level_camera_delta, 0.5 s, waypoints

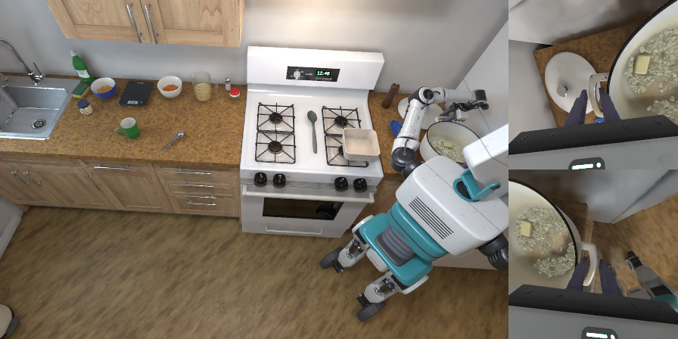R 1050 1182 793, 0 100 9, -5 9 -100, 29. L 1068 1181 1143, 2 93 37, -5 37 -93, 29. Base. Camera 2216, 2 83 56, 100 -2 0

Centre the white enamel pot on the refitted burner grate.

R499504501500500500471 L500504502501500499471 B500500500
